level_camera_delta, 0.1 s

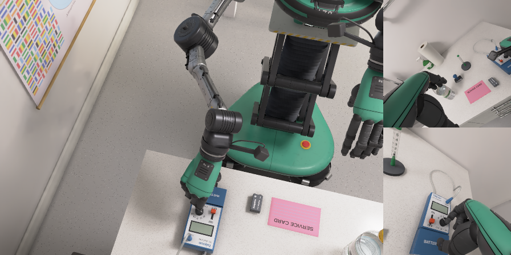R 34 958 354, 1 100 0, -48 0 -88, 19, tips 15 23 124, 15 71 125, 6 44 74, -10 40 66, -21 39 60. L 323 727 420, 0 100 0, 24 0 97, 96, tips 15 12 123, 21 -106 124, 4 -106 125, -13 -107 122, -28 -104 102. Camera 1024, 0 87 50, 100 0 0

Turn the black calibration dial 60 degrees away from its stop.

R491497485499467500501t500499500i500500500m500500501r500500500l500500500 L500500500
